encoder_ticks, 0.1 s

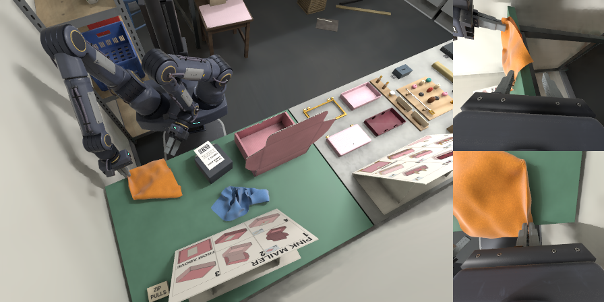R joints -25 21 -36 116 -6 35 -20, 426 -260 851, 16 5 -99, 25 -97 0, 2. L joints -60 68 -10 143 19 -84 -88, 338 -77 815, 76 -55 -34, -27 21 -94, 60. Torso joints 430. Base. Camera 857 116 1754, -45 6 -89, 19 98 -3
1766,2286,1635,3365,1981,2444,1820,2,1370,2817,1933,3673,2261,1095,1046,60,430,0,0,2048

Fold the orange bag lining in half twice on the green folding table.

1766,2286,1635,3365,1981,2445,1819,4,1370,2816,1933,3669,2261,1100,1044,60,430,0,0,2048
